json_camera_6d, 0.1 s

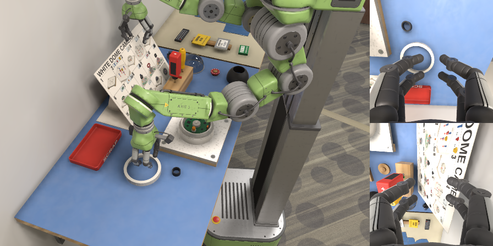R -191 -345 1346, -1 70 72, -97 -19 17, 56, tips 18 -36 147, 18 36 147, -18 36 147, -18 -36 147. L -122 114 1093, -2 69 73, -31 69 -66, 27, tips 19 22 147, 18 -22 146, -18 -21 146, -18 22 147. Base. Camera 1042, 2 -69 -72
{"right": {"position": [-0.191, -0.345, 1.346], "rotation": [-0.250, 0.694, -0.675, -0.968, -0.185, 0.167], "gripper": 0.056, "thumb": [0.018, -0.036, 0.147], "index": [0.018, 0.036, 0.147], "middle": [-0.018, 0.036, 0.147], "ring": [-0.018, -0.036, 0.147]}, "left": {"position": [-0.122, 0.114, 1.093], "rotation": [0.950, 0.239, -0.201, -0.311, 0.687, -0.657], "gripper": 0.027, "thumb": [0.019, 0.022, 0.147], "index": [0.018, -0.022, 0.146], "middle": [-0.018, -0.021, 0.146], "ring": [-0.018, 0.022, 0.147]}, "base": [0.000, 0.000, 0.000]}

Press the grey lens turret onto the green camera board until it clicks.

{"right": {"position": [-0.202, -0.395, 1.371], "rotation": [-0.341, 0.678, -0.651, -0.940, -0.257, 0.225], "gripper": 0.057, "thumb": [0.018, -0.037, 0.147], "index": [0.018, 0.036, 0.147], "middle": [-0.018, 0.037, 0.147], "ring": [-0.018, -0.036, 0.147]}, "left": {"position": [-0.122, 0.114, 1.093], "rotation": [0.950, 0.239, -0.200, -0.311, 0.687, -0.656], "gripper": 0.027, "thumb": [0.019, 0.023, 0.146], "index": [0.018, -0.022, 0.146], "middle": [-0.018, -0.021, 0.146], "ring": [-0.018, 0.021, 0.147]}, "base": [0.000, 0.000, 0.000]}
